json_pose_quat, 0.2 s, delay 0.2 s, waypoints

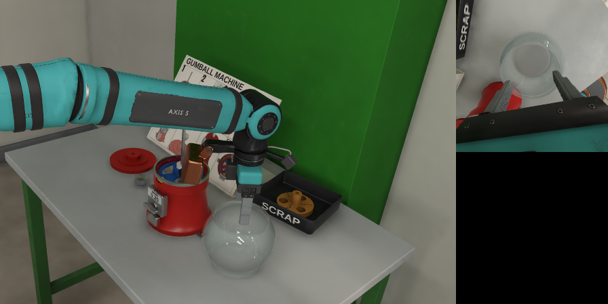R 627 21 151, 0 0 -100, -45 -90 0, 78. Camera 101 -700 776, 48 73 -48, 86 -50 9
{"arm": {"position": [0.627, 0.021, 0.151], "rotation": [0.001, -0.974, 0.229, 0.000], "gripper": 0.078}}

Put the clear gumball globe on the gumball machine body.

{"arm": {"position": [0.628, 0.022, 0.146], "rotation": [0.000, -0.973, 0.229, -0.001]}}
